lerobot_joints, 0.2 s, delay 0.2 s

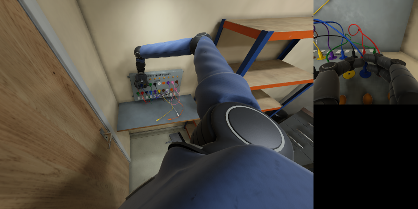R joints 95 58 -109 85 -69 0 65, 835 -550 255, 12 0 -99, 60 79 7, 0, tips 0 -14 159, 15 2 159, -15 13 161. Torso joints 919. Base. Head -44 46. Camera 114 -65 915, 49 -48 -73, -70 -72 0
{"j1.pos": 94.7, "j2.pos": 57.8, "j3.pos": -108.7, "j4.pos": 84.9, "j5.pos": -69.3, "j6.pos": 0.0, "j7.pos": 64.8, "grip.pos": 0, "thumb_x.pos": 0.0, "thumb_y.pos": -13.7, "thumb_z.pos": 158.7, "index_x.pos": 15.2, "index_y.pos": 2.1, "index_z.pos": 159.1, "middle_x.pos": -15.2, "middle_y.pos": 13.0, "middle_z.pos": 161.4, "t1.pos": 918.7, "forward.pos": 0.0, "left.pos": 0.0, "turn_left.pos": 0.0, "pan.pos": -44.2, "tilt.pos": 46.3}

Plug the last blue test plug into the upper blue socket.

{"j1.pos": 94.6, "j2.pos": 57.2, "j3.pos": -108.6, "j4.pos": 83.1, "j5.pos": -69.3, "j6.pos": 0.5, "j7.pos": 63.8, "grip.pos": 0, "thumb_x.pos": 0.0, "thumb_y.pos": 6.2, "thumb_z.pos": 144.7, "index_x.pos": 15.2, "index_y.pos": -12.4, "index_z.pos": 149.3, "middle_x.pos": -15.2, "middle_y.pos": -6.9, "middle_z.pos": 149.4, "t1.pos": 918.7, "forward.pos": 0.0, "left.pos": -0.1, "turn_left.pos": 0.0, "pan.pos": -44.2, "tilt.pos": 46.3}
